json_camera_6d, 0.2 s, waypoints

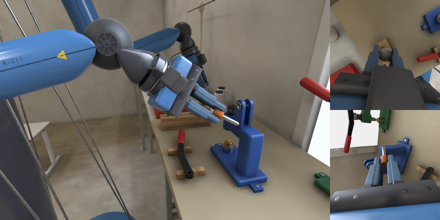R 95 4 357, 82 47 34, -46 88 -11, 16. L 158 -104 747, 41 90 14, -48 34 -81, 27. Base. Camera 358, -4 -93 -37
{"right": {"position": [0.095, 0.004, 0.357], "rotation": [0.352, 0.062, -0.934, -0.458, 0.882, -0.114], "gripper": 0.016}, "left": {"position": [0.158, -0.104, 0.747], "rotation": [0.775, -0.262, -0.575, -0.482, 0.343, -0.806], "gripper": 0.027}, "base": [0.000, 0.000, 0.000]}

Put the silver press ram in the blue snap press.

{"right": {"position": [0.095, 0.004, 0.357], "rotation": [0.352, 0.062, -0.934, -0.458, 0.882, -0.114], "gripper": 0.000}, "left": {"position": [0.157, -0.138, 0.726], "rotation": [0.774, -0.263, -0.576, -0.483, 0.343, -0.806], "gripper": 0.000}, "base": [0.000, 0.000, 0.000]}
